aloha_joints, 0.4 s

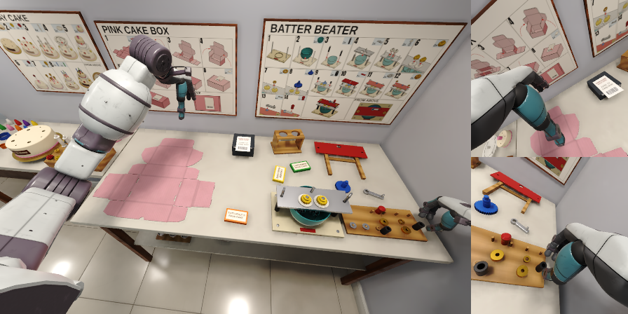R joints -8 43 28 100 45 -64 2, 485 -680 82, 1 0 -100, 97 -25 1, 30, tips 21 33 153, 34 83 155, 9 83 154. L joints 53 39 -26 103 39 -92 28, 743 286 348, 0 0 -100, -100 0 0, 119, tips 21 13 152, 30 -130 154, 6 -130 154. Torso joints 568. Base. Camera 106 10 748, 68 8 -73, 12 -99 0
[0.923, 0.675, -0.460, 1.792, 0.674, -1.612, 0.495, 1.00, 0.021, 0.013, 0.152, 0.030, -0.130, 0.154, 0.006, -0.130, 0.154, -0.148, 0.744, 0.484, 1.743, 0.778, -1.111, 0.027, 0.25, 0.021, 0.033, 0.153, 0.034, 0.083, 0.155, 0.009, 0.083, 0.154, 0.568, 0.000, 0.000, 0.000]

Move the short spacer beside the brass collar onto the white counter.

[0.923, 0.675, -0.460, 1.792, 0.674, -1.612, 0.495, 1.00, 0.021, 0.013, 0.152, 0.030, -0.130, 0.154, 0.006, -0.130, 0.154, -0.139, 0.731, 0.456, 1.713, 0.762, -1.084, 0.018, 0.25, 0.022, 0.032, 0.153, 0.034, 0.083, 0.154, 0.009, 0.083, 0.154, 0.568, 0.000, 0.000, 0.000]
